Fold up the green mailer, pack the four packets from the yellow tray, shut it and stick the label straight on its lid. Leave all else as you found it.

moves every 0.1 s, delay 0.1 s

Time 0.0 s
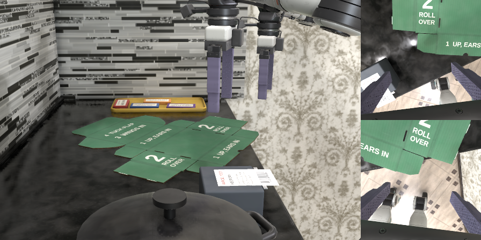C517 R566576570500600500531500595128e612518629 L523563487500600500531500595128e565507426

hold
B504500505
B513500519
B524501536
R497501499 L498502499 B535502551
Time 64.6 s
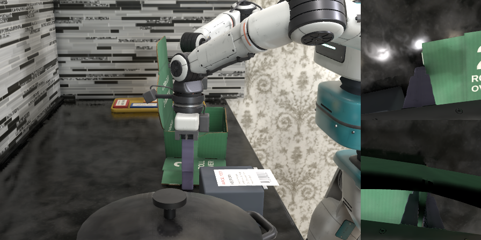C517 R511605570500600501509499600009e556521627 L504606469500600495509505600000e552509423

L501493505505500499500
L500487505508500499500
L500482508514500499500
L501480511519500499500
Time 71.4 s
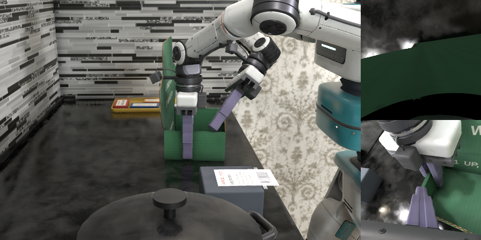C517 R521585511443567453478543587000e548524616 L505604512500600500510500599013e543508454

hold
R501519504
R501510501
R500500501504501495500 L499500502500500500515
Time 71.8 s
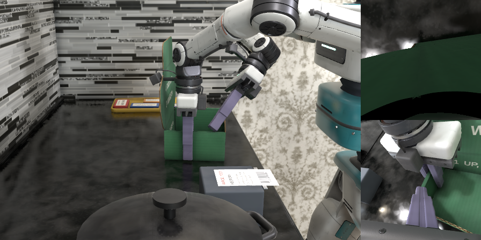C517 R521586512443568453479543588000e548524616 L505605512500600500510500599013e543509454

R500488510504503491500
R500478524503505487500
R501481543502508483500 L500499500
R501491555502510480500
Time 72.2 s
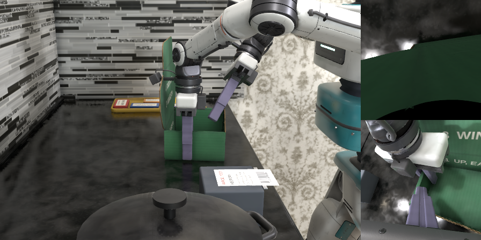C517 R521580519452578459490542590000e551517619 L505605512500600500510500599026e543509454

R501496553501509480500e530494536
R501498544501507483500
R502500526501504490500
R501501509
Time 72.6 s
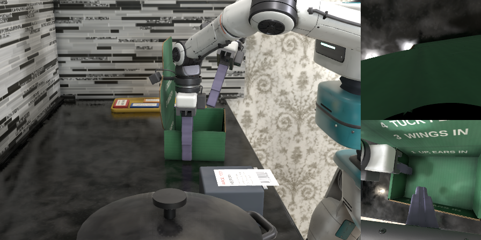C517 R522578540470588464513541590000e564514635 L505605512500600500510500599028e543508454

hold
hold
R501500517 L502482500
R503499536 L504463500
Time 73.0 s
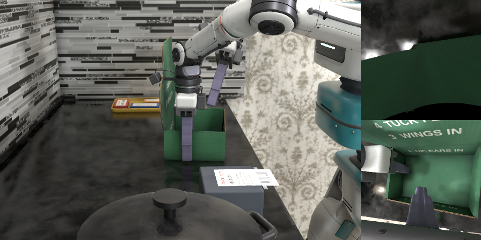C517 R522578541471589465513540591000e565514636 L505604512500600500510500599028e543508454

R504498553 L505450500e510473494
R503499560500502499500 L506449499e512472495
R497501555498513496500 L505458491
R492504546495525493540 L506471481500499499500
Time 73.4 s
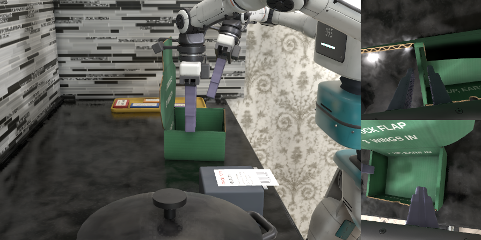C517 R523577564470589465517541590000e583520649 L507583512499600500510500599028e547498452

R489505538493533491540 L509482469501496500500
R489505534493538490540 L513488462502492501512
R489505533492540489540 L516491458504488501500e523488454
R489506532492540489532 L518492458504485502500
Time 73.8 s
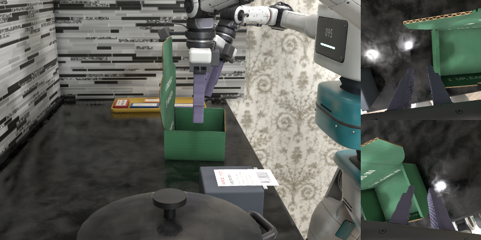C517 R519579581466590472564544563041e593524654 L512575498498600502502498600028e553492438

R490507532492540490500 L518493460504484502500
R491507532492540490500 L516493464504486502500
R490506532491540490500e503498500 L513495470503489501500
R490506532491540491500 L510496479502491500500
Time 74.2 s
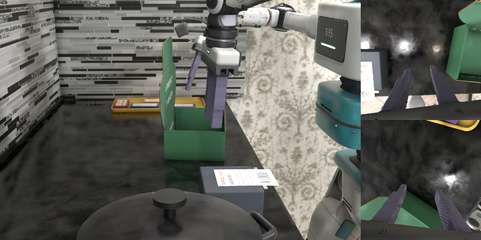C517 R516582593466592480591537516062e596525655 L518572482494599508482491598040e566489418

R490506533491541494500 L505498489501495500500
R491507533491541496500
R491507532490541497500
R490507532490541498500
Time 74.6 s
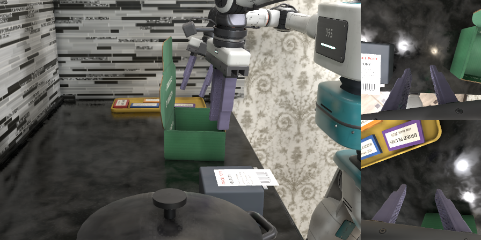C517 R511585609465593488582524448062e599525655 L521571477492599510474488596040e571490411

R490507532491541498500
R490508531491541498500
R491510531491541498500
R491511530491540498500
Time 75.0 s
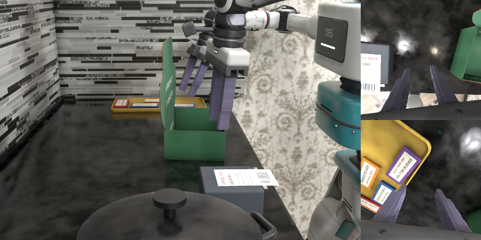C517 R507588623464593497536511407062e600527656 L521571477492599510474489596040e571490412

R491512529492533498500
R492512526494524499500e496498498
R496508516497513500500
hold
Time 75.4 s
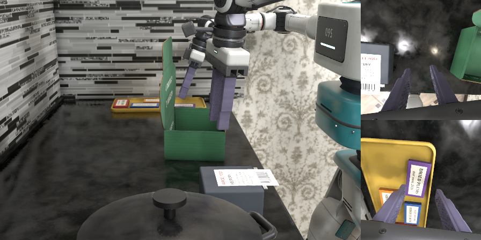C517 R503593635466594503492500400062e598527655 L521571477492599510474489596040e571490412

R500500500501500500500
hold
R500500500501497499540
R500500501503485496540
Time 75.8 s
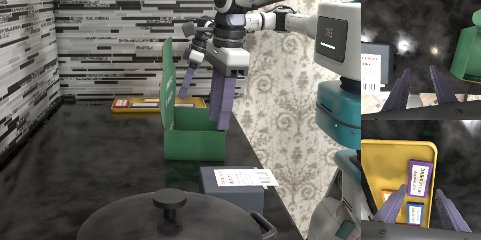C517 R503593635466594503492501400062e598527655 L521572477492599510474489596040e571489412

R500500501507473492540
R500501501508467490540
R500501501508466490535
R500501501509466490500
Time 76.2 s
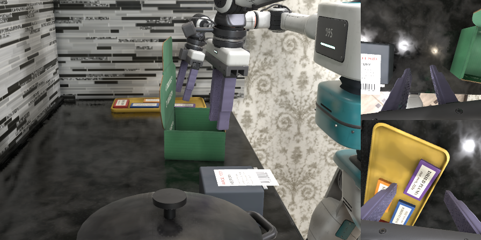C517 R503593636477597501532508406104e593525654 L521572477492599510474489596040e571489412

R500500501509466491500e479492491
R499500501508466491500
R500500502508466490500
R500501501509466490500
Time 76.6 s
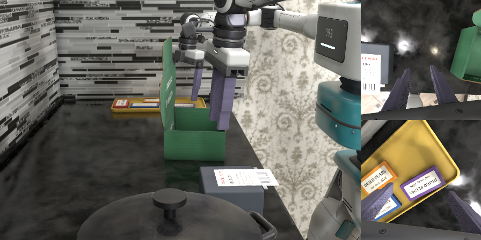C517 R503594636490599504576510435116e584523650 L521571477492599510474489596040e571490412

R500501501509466490500
R500500502509467490500
R500500502508469491500
R500500501505481495500
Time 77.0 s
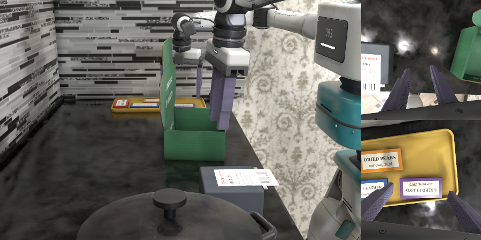C517 R503594637500599515598502482116e576522646 L521571477492599510474489596040e571490412

hold
R500500500500499500500
hold
hold
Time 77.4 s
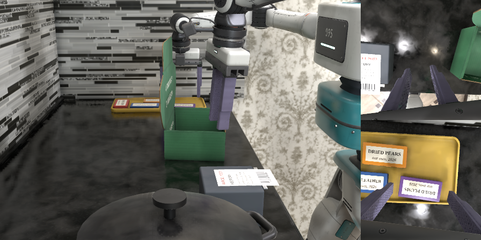C517 R503594637501598518600500493116e575521644 L521571477492599510474489596040e571490412

R500510500
R500520500
R500522500
R500518500500500500497e498503499
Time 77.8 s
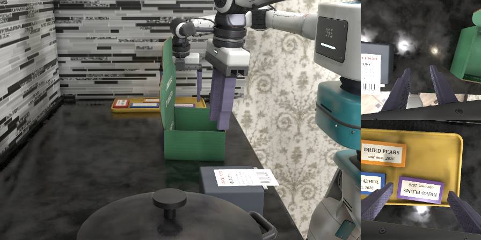C517 R503599637502598518600500493116e574523644 L521571477492599510474489596040e571490412

R500513500e499500499
R500508500
R500504500
hold
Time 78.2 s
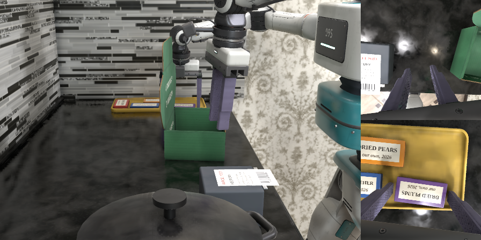C517 R503604637502598518600500493116e573524644 L521572477492599510474489596040e571490412

hold
hold
R500500500500500500497
hold
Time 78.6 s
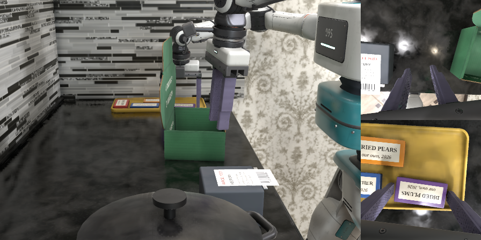C517 R503605637502598518600500493113e573524644 L521571477492599510474489596040e571490412

R500500500500500500497
hold
R500500500500500500497
hold
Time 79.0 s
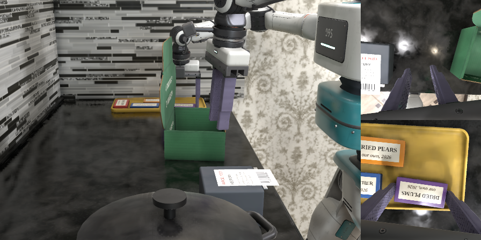C517 R503605637502598518600500493105e573524644 L521571477492599510474489596040e571490412

R500500500500500500497
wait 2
R500498499
R501485495
R503470488499497500500
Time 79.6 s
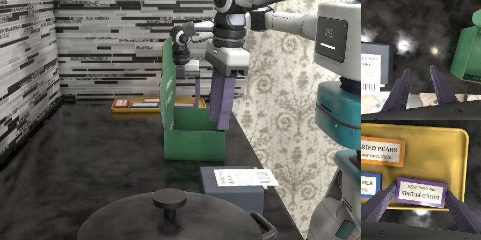C517 R503604637502598518600499493103e573524644 L521572477492599510474489596040e571490412

R507462474499484500500
R512462460500470500500
R516470446500461500500
R519481436500458499500
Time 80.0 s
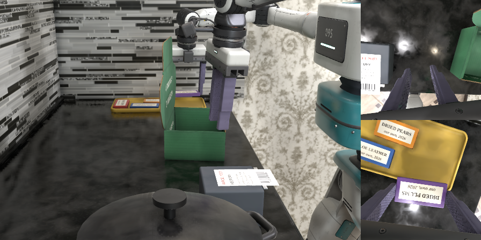C517 R507588623495598517597501524103e577519645 L521571477492599510474489596040e571490412

R520486431500457499500e493491494
R520487430500456499500e489489491
R517488430500456500500e483487485
R513491429499457499500
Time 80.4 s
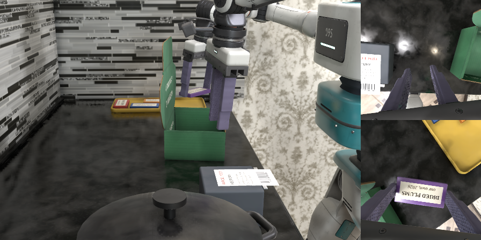C517 R515581594486598512562500578103e575516644 L521571477492599510474489596040e571489412

R501496428499460499500
R490501427499466499500
R482504429499480499500e459494451
R481505434e463494447
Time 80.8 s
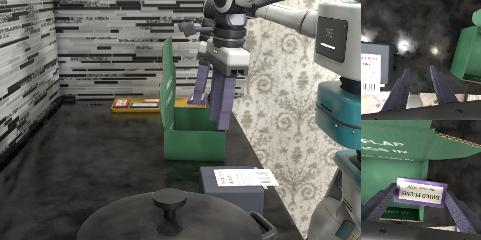C517 R514580563483599503512499599103e561512631 L521571477492599509474489596040e571490412

R483505444
R486504457
R492502476
hold
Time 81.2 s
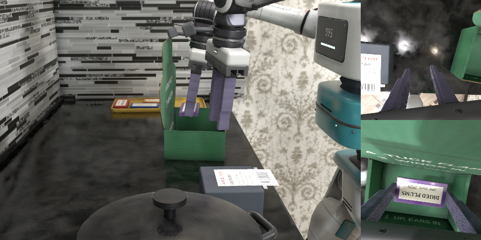C517 R507582541484599502510499600103e548510610 L521572477492599509474489596040e571489412

hold
hold
R499500500500500501500
hold
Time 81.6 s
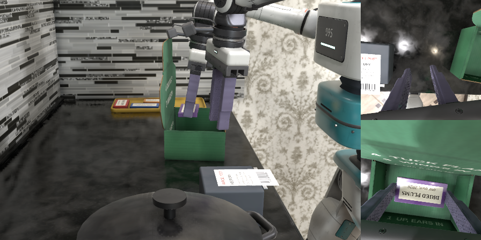C517 R507582540483599502510500599103e547511609 L521571477492599510474489596040e571489412

R499509500
R498525501
R497538501
R497543500
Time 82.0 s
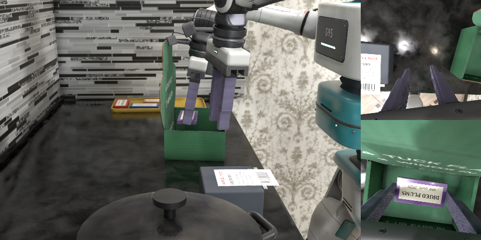C517 R506589541483598502510500599103e546513609 L521571477492599510474489596040e571489412

R498539500
R500530500
R500518500500500500513
R500507500
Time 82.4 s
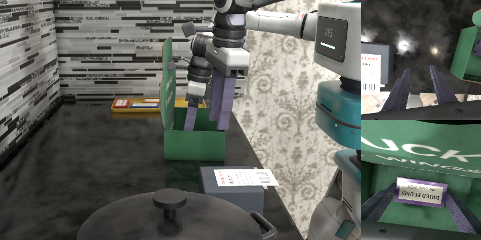C517 R506604541483598502510500599103e545521608 L521571477492599510474489596040e571489412

hold
hold
hold
hold
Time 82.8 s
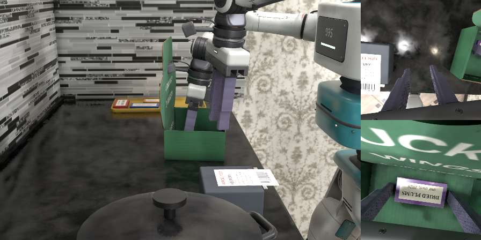C517 R506605541483598502510500599116e544522607 L521571477492599510474489596040e571489412

R500498500
R500496500
R501486500
R502472500e503482501
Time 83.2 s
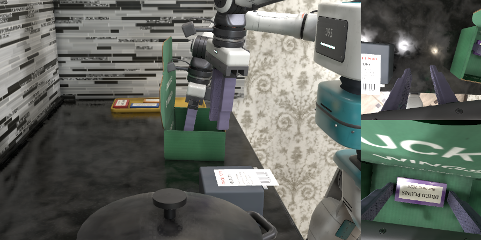C517 R506604541483598502510500599116e545522608 L521571477492599510474489596040e571489412

R503457502
R506446507
R510452524
R516471548
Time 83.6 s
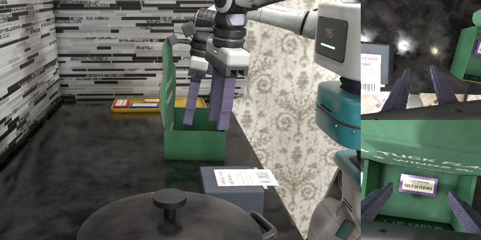C517 R508584543482598502510500600116e547512610 L521571477492599510474489596040e571490412

R520488565 L500500500
R521497571
R516501572e548510553
R505502573e548512544
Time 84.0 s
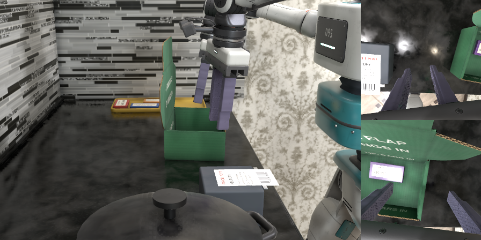C517 R516578571482598501510501600116e562512632 L521571477492599510474489596040e571490412

R494502573501505499500e541514533
R486503571501514499500e530511521
R479504565501524500500e517507511
R473507560501535500500e503503502
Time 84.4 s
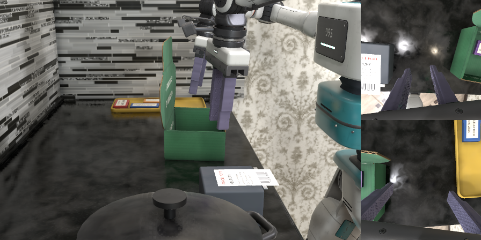C517 R513579602483599503524501597116e581517647 L521571477492599510474489596040e571490412

R470510557501541500500
R466511554501542500500
R465512553501543500500
R464512553501543501500
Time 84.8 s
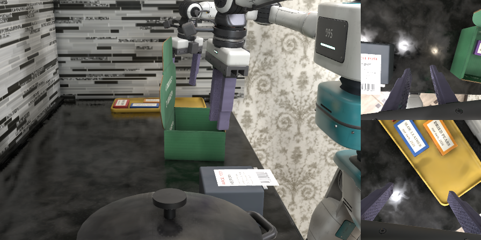C517 R500583626489599512574500567116e579518646 L521571476492599510474489596040e571490412

R467513548501539501500
R472513540501533501500
R476513534502528501500
R479513529502522501500
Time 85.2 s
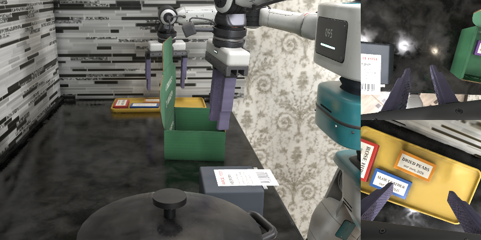C517 R489588644497599516597500523116e566520638 L521571476492599510474489596040e571490412

R481514525501514501500
R485513520501508501500
R491508510501504501500
hold
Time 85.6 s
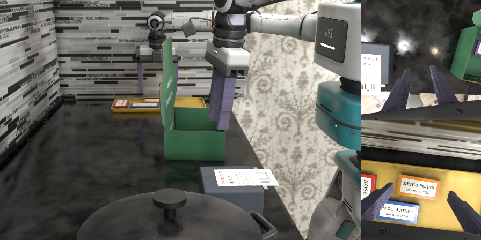C517 R481594656500599517600500498116e554525625 L521572476492599510474489596040e571490412

hold
hold
R499510501
R499519500501501500500
